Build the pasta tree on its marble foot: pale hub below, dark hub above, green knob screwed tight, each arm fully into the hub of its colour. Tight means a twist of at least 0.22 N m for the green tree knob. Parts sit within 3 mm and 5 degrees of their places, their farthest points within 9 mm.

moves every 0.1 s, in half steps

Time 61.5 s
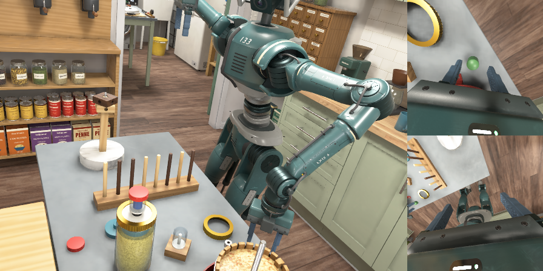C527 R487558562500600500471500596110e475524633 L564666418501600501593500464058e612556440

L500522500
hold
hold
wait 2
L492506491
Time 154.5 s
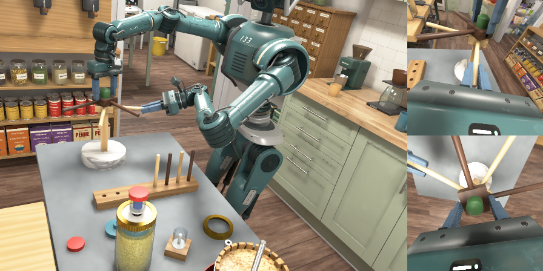C527 R430615519500600500439500421059e471553582 L461624525407534484483499599011e524601459

hold
L489500497
L482500496
L480500494
L477500494
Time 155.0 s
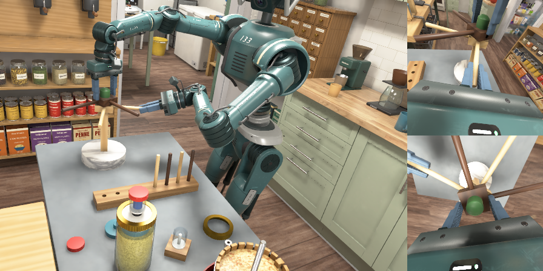C527 R430615519500600500439500421059e471553582 L459624525407534484483499599011e524601459

L476500493
L479500493
L483500494
hold
hold
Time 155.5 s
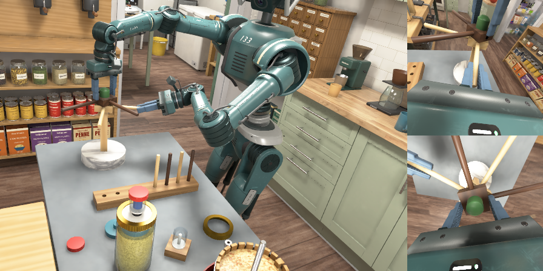C527 R429615520499600501439500421059e471553582 L457623524407534484483500599011e524601459

L492500494
L499500496
L506500497
L511500500
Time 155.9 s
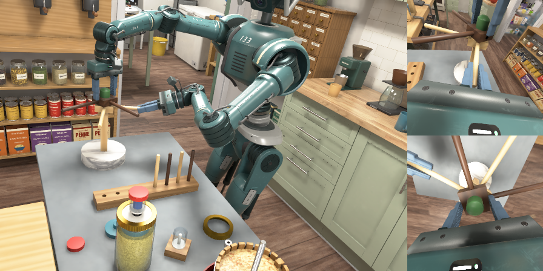C527 R430615519499600500439500421059e471553582 L458624524407534484483499599011e524601459

R504498499
hold
hold
L500500500
hold
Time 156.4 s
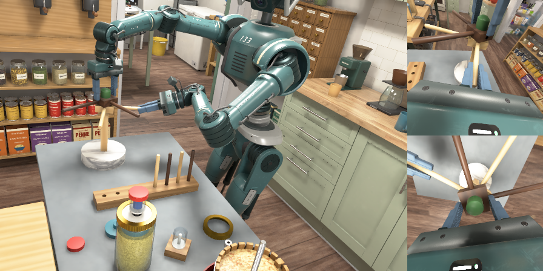C527 R430615519500600500439500421059e471553582 L458624524407534484483500598011e524601459

hold
hold
L501500501500500500516
hold
hold
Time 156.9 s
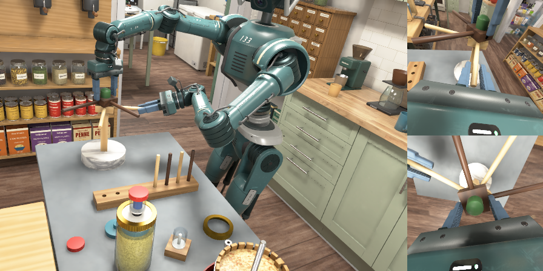C527 R430615519500600500439500421059e471553582 L458624524407534484483500598025e524601459

hold
hold
hold
L523492503
L545484509
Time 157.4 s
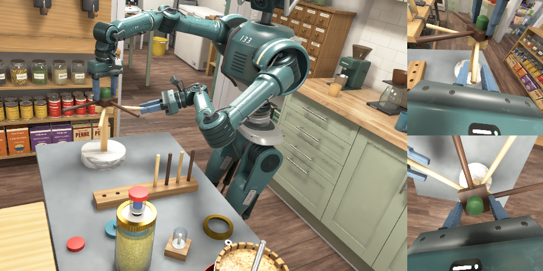C527 R430615519500600500439500421059e471553582 L462622525407534484483500598027e524601459

L558480510
R501498501500502500500 L555478510500500497500
R501498501500510500500 L537478503504500487500
R499498501500518500500 L513478493510498476500
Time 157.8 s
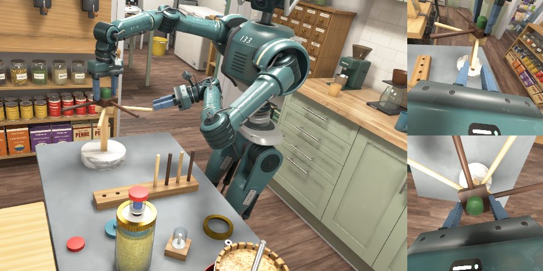C527 R430615519500600500436499423059e471552583 L471618526410541485483498598027e525602459

R500498500501526499500 L490476476513498467500
R500496500503532500500 L479478459514496466500
R500496500501538501500 L485486445514494466500
R500496500500538500500 L496496436511494466500
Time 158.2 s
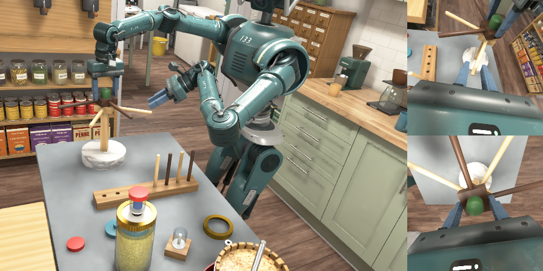C527 R430615519500600500424500435060e471552582 L468614518422561487479493597027e527596453

R500496500500536500500 L510504434510494465500
R500494500500536500500 L524514436510492465500
R501494501500536500500 L537520441510490465500
R501494501500536500500 L543522446509490466500
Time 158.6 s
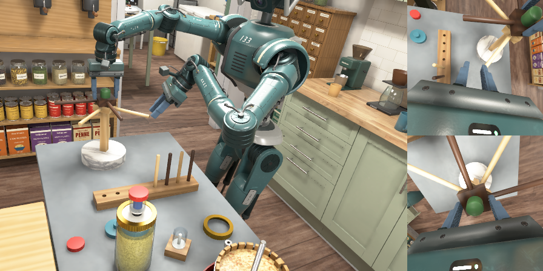C527 R430615519500600500411500455061e471552582 L473616503442581489471492595027e536590444

R501494501500536500500 L545522452509488466500
R500494500500536500500 L548522458510488465500
R500494500500536500500 L550522456509490463500
R500492500500534500500 L547524453507490465500
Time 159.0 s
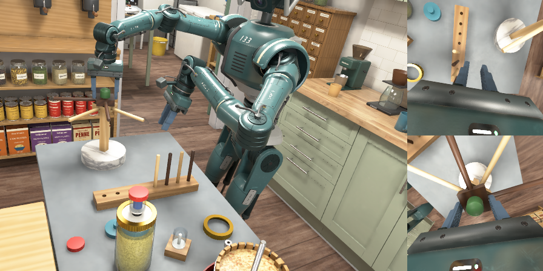C527 R430615519500600500402500481061e471552582 L484622492470595492461495592027e544587438

R501492501500528500500 L544526453509490466500
R500492500500524500500 L543528455511490466500
L535532465510490467500
R501492499500508500500 L526536477507492470500
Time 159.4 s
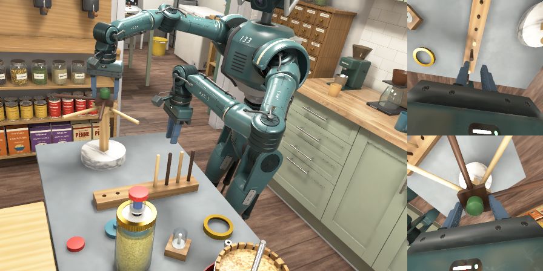C527 R430615519500600500400500493060e471552582 L492629483495600498453499588027e551586435

L513538490504496482500
R501494501 L504536499
L501522501
hold
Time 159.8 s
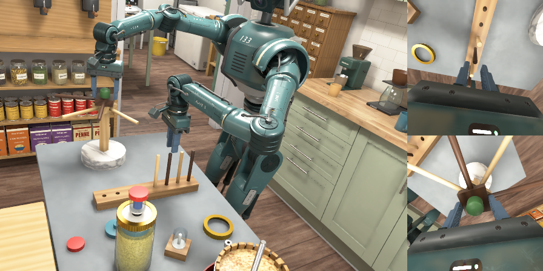C527 R430615519500600500400500494060e471552582 L493635482500600499452501588027e552588436

L500500500
hold
R501494501500500500500 L500502500
R501494501500498500500 L499512499
R500494500500494500500 L499524499
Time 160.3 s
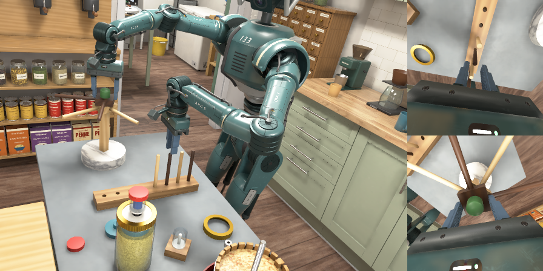C527 R430615519500600500400500492060e471552582 L493637482500600499452501588027e552589436

R500494500500492500500 L499532499503502500500
R503496500500492500500 L499536499
L500538500500500500500
L500536500
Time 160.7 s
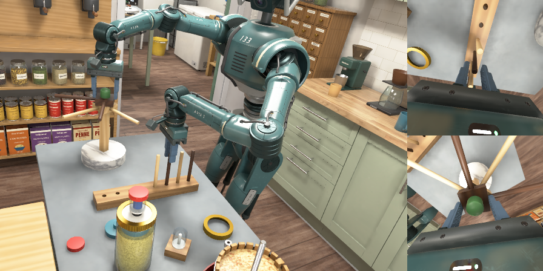C527 R430615519500600500401500488059e471552582 L493645482500600500453500588027e553591437

R500496500 L501532499
L500526500
L501516501
hold
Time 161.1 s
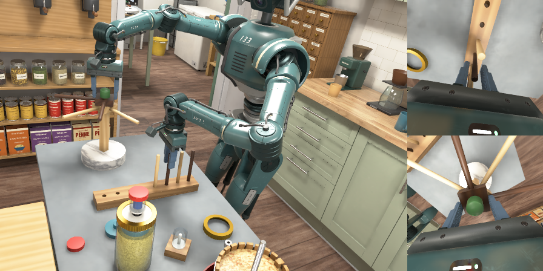C527 R430615519500600500401500488059e471552582 L493650482500600500453500588027e553593438

hold
L500498500500500500473
hold
hold
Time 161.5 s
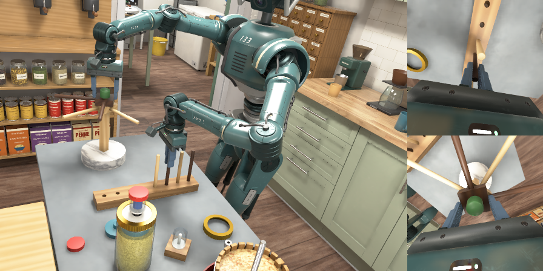C527 R430615519500600500401500488059e471552582 L493650482500600500453500588012e553593438

hold
hold
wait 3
R501496501500500500511 L500480500
L500460500500500503500
